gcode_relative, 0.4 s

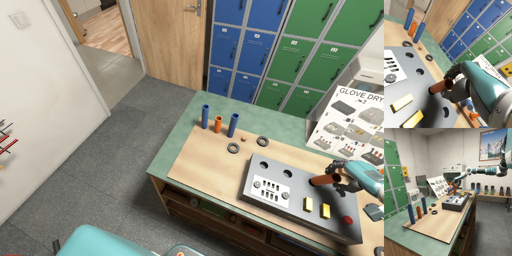R 510 -311 182, 23 12 -97, 83 49 26, 25, tips 15 26 124, 24 66 125, 6 66 125, -10 42 56, -22 42 51. Base. Camera 121 24 733, 57 25 -79, 40 -92 0

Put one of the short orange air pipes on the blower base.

G91 G1 X0.7 Y0.8 Z-8.5 A0.0 B0.0 C0.0 S10.2
